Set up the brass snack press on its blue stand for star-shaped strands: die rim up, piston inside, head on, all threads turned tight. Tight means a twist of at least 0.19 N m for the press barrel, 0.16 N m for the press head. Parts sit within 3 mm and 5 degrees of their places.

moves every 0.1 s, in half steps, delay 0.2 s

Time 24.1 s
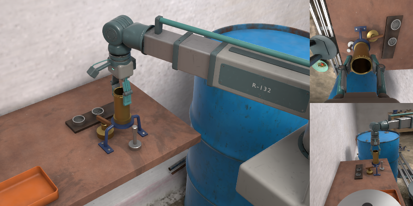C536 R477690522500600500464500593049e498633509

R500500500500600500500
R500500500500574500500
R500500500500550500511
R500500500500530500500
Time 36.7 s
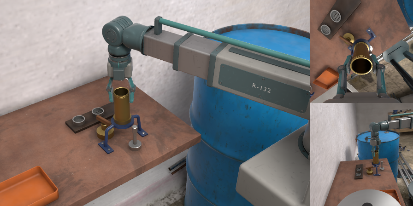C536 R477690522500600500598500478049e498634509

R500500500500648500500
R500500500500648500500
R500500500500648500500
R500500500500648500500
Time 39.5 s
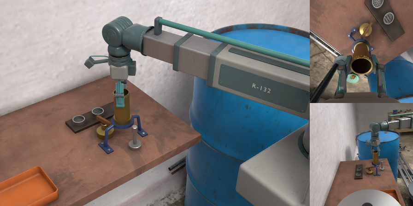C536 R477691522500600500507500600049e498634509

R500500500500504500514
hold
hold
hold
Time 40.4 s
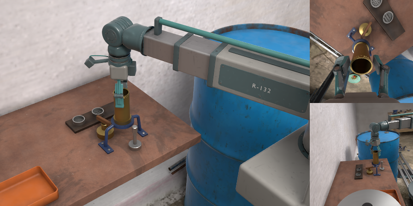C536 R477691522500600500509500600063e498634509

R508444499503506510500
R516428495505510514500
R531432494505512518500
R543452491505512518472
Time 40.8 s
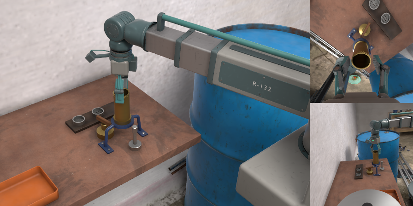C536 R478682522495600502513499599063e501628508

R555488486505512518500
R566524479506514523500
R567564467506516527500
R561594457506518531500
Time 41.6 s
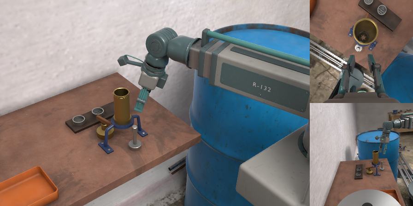C536 R494696513469594511530499595035e531640493

R500510496
hold
hold
hold
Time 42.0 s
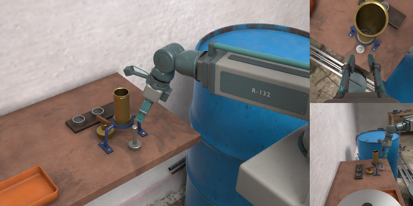C536 R494699512466593511531500595035e533644491

R494508500
R488518499500502500500
R478532500
R472542502502502502500
R472544502
R476538502500502502500
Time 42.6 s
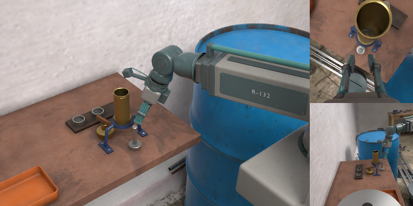C536 R492702512466593512532500595035e531647491

R482530503500502502500
R486522503
R492516501
hold
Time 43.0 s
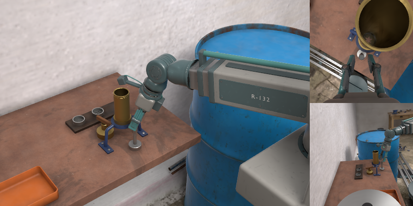C536 R488708512465593512533500594035e528651492

R498504500
hold
hold
R500500500500500500473
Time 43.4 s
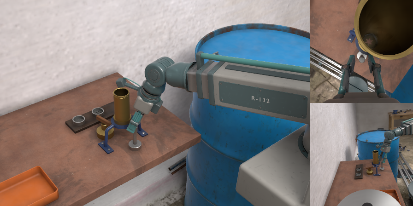C536 R487709513465593512533500594035e528652492

hold
hold
hold
hold
hold
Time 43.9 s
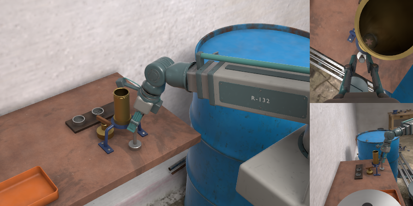C536 R487709513465593512533500594017e528652492

hold
hold
R502492500500498500500
R504478498500494500500
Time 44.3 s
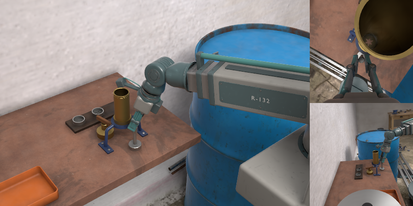C536 R487709512465593512533500594017e528652492

R510456497500490500500
R518432495500484500500
R527406494500480498500
R533388492500474498500
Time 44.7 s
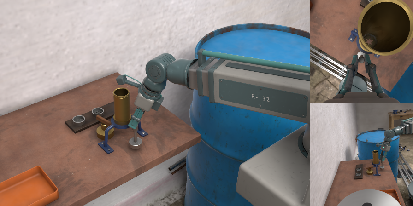C536 R488704512465593511528500596017e529648492

R535376495500472498500
R534372499500470500500
R528370506500470500500
R519370515500470500500
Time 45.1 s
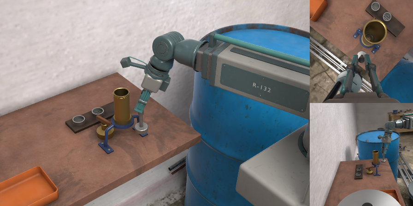C536 R493685511465593505514500599017e534633494

R500374526500470500500
R479382539500470502500
R455396543498470502500
R436414545500472502500
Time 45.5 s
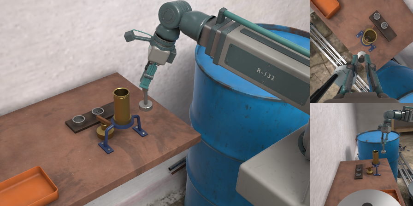C536 R494663515464593499495500600017e534617499

R423436538500476502500
R420460528500482502500
R429482517
R447500508
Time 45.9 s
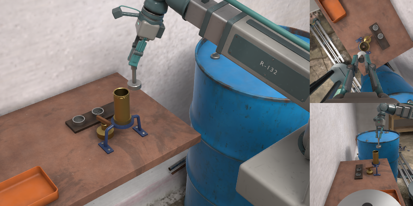C536 R484653521464593494484500599017e523607509

R470508504
R486508501
R494506500
hold
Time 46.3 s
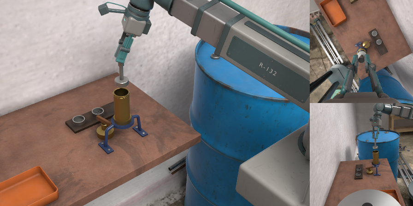C536 R477653522463593493482500598017e517607511

hold
hold
hold
R500508500
R502516500498498500500
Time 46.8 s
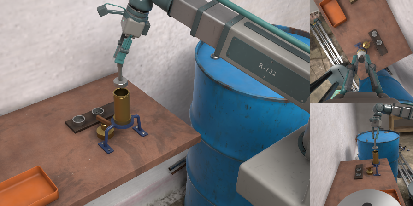C536 R477654522463593493482500598017e517607511

R502524500
R502528500
R500526500498500500500
R500522500
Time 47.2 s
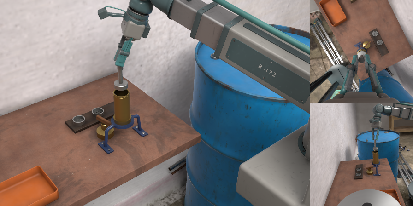C536 R477657522464593492481501598017e517610512

R500516500
R500514500
R500512500
R500510500
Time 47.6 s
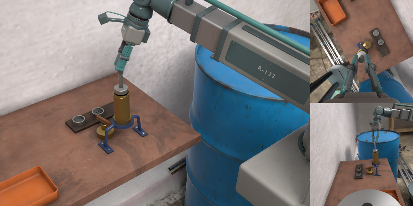C536 R477661522464593491481502598017e517613512

hold
hold
hold
hold
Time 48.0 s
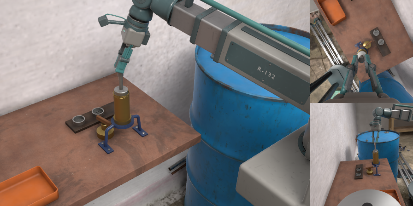C536 R477662522464593492481501598017e517614512

R500510500
R500522500
R500542500
R500556500
R502566500
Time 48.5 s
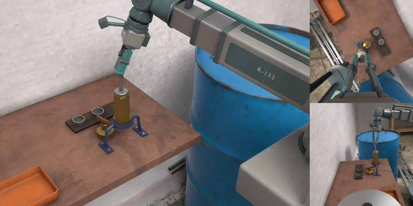C536 R477665522464593491481502598017e517616512

R502568500
R502560500
R500548500
R500532500
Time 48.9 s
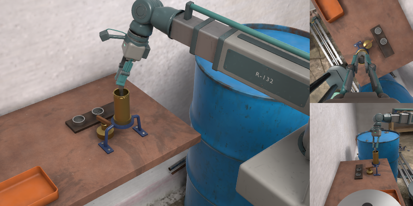C536 R477676522464593491481502598017e517625512

R500520500
R500512500
R500508498500500500533
hold
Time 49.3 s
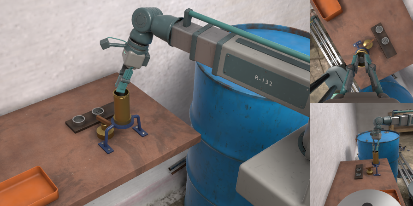C536 R477680522464593491481502598017e517629512

hold
hold
hold
hold
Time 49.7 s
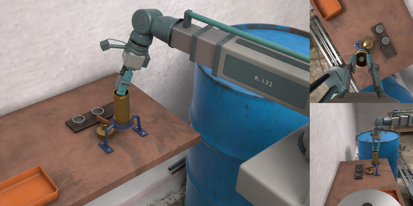C536 R477681522464593491481502598048e517629511

hold
hold
R496492502500502496500
R488484503499506490500
R465486505497510484500
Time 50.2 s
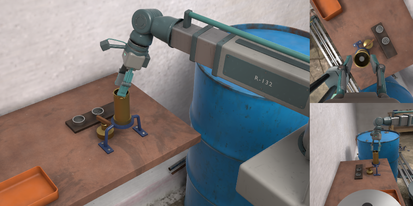C536 R477680522464593492481502598050e517629511

R443496508498514478524
R425518508496518470500
R415538508497522466500
R417562512497526462500
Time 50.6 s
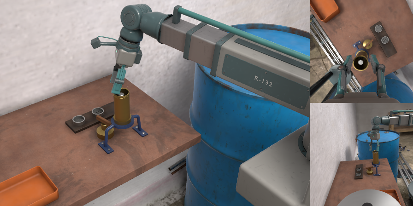C536 R470680523474596492488505599050e505627513

R424580520499528460500
R433592531501528458500
R443598536503528458500
R461600533505526460500
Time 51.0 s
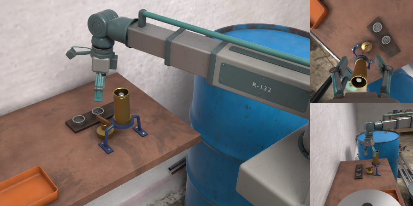C536 R456693527497600494506507600074e482635517

R478596524505524462500
R493578515504520470500
R501556508504514478500
R506536502
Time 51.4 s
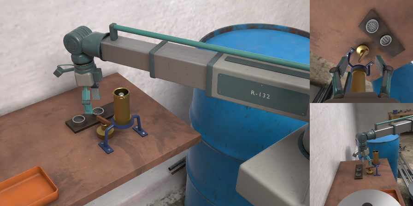C536 R452707531516599495520502598074e465648521

R504518500502504494500
hold
R500504500500502498500
hold
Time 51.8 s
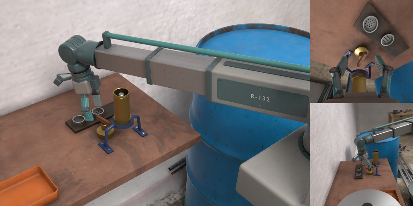C536 R453711531520598496523500597074e463652521

hold
hold
R504510498
R508524499
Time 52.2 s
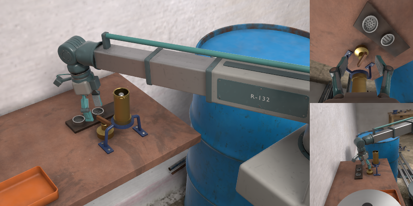C536 R453711531521598495523500597074e463653521

R516544497
R520560496
R523570494
R523574494
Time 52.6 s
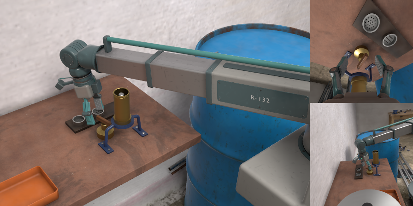C536 R455716530521598495523500597074e465658521

R520564496
R516550497
R510532499
R506520498
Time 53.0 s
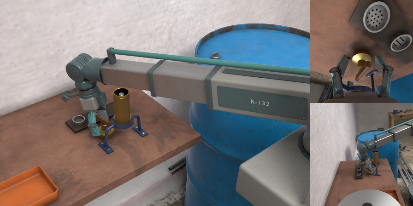C536 R458727530521598495523500597074e468667520

hold
hold
R502502500
hold
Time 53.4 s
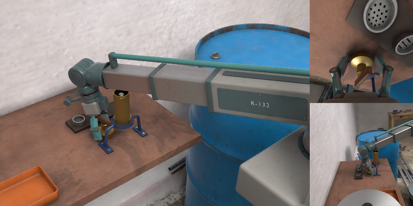C536 R459730529521598495523500597074e468669520

hold
R500500500500500500474
hold
hold
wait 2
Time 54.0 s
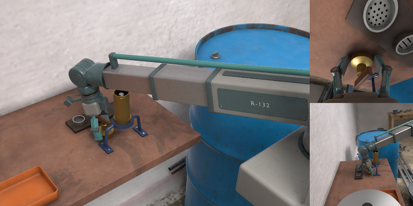C536 R459730529521598495523500597060e469669520

hold
hold
hold
R496494502
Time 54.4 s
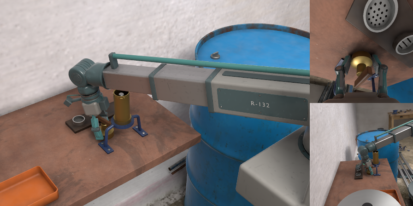C536 R459730529521598495523500597057e469669520

R488486503500498500500
R480466504500494502500
R473440506500488502500
R473412508500482500500
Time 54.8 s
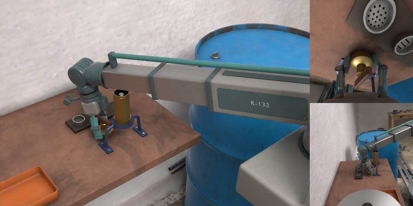C536 R457727530520598496521500598057e467668520

R475388510500476500500
R479372510500472500500
R485364511500470500500
R491362509500470500500
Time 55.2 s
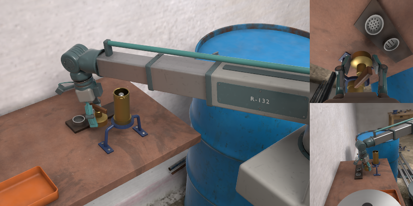C536 R453709532520598498508500600057e464654520

R502362506500470500500
R514370497500472500500
R531384488500472498500
R552404476500474498500
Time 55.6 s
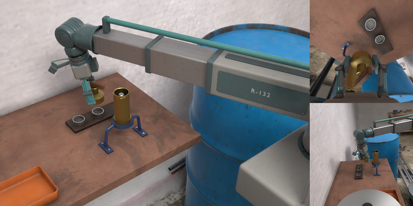C536 R453690532520598501494500600057e464635520

R573422463500474498500
R588442457500474498500
R592462453500476498500
R579482460500482498500
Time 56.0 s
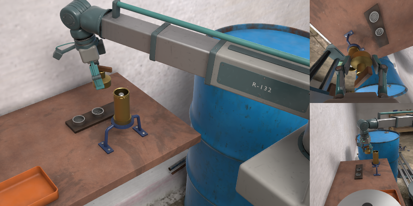C536 R465676527520598505477500597057e473623513

R559496468
R536504481
R519506489500498500500
hold
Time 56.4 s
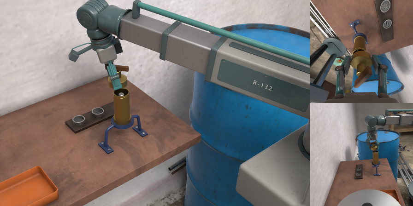C536 R474675522520598506472500596057e484622507

hold
R500500500
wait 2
R500506500
R500514500
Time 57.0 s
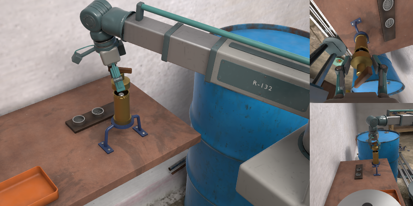C536 R474675521520598506471500596057e485622506

R500522500
R500524500
R500520500
R500516500
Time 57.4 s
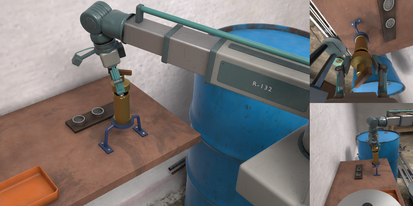C536 R475679521520598506471500596057e485625506

R500512500
R500512500
R500512500
R500510500
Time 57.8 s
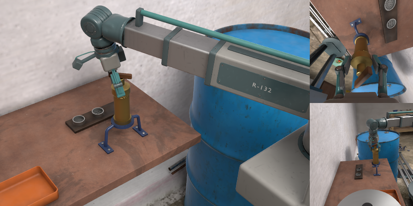C536 R474681521520598506471500596057e485627506

R500510500
R500508500
hold
hold
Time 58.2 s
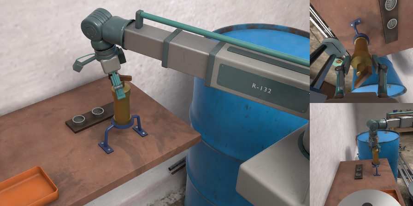C536 R475683521520598506471500596058e485628506

R498504500500500500524
hold
hold
R500502500
hold
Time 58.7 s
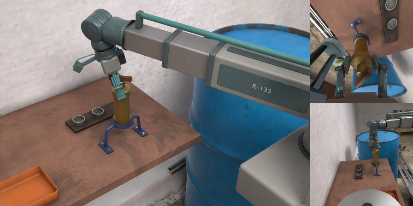C536 R474683521520598506471500596065e485629506

hold
R500498500500500502500
R504498500498500506500
R506498500495500514500
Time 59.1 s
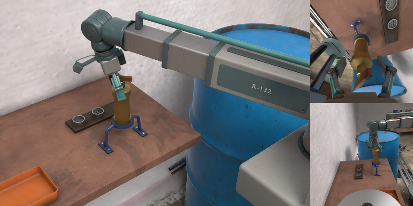C536 R474683521520598506471500596082e485629506

R510498503492500521500
R512498503492500527500
R512498503492500527500
R510498503494496524500
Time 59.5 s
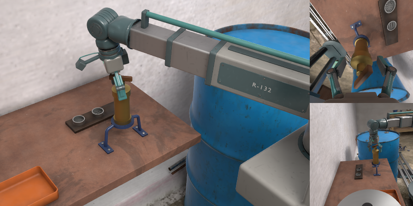C536 R476683522510599503471500596082e491628508

R506500502495478516500
R502500502497454508500
R502500502498424502500
R500500500500398500500
